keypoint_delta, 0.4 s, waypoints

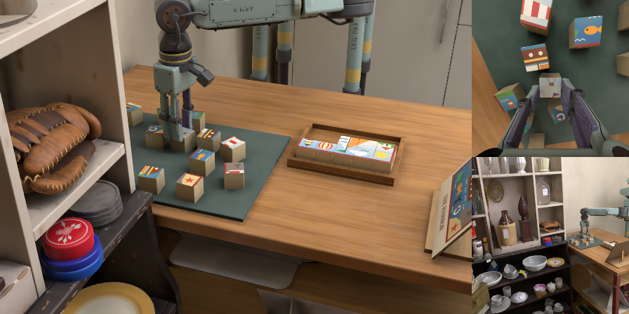R -122 599 1116, 0 100 0, -54 0 -84, 37. Base. Camera 657, 0 52 86, 100 1 0

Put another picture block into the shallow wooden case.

R517448499500500493498500506 B500500500
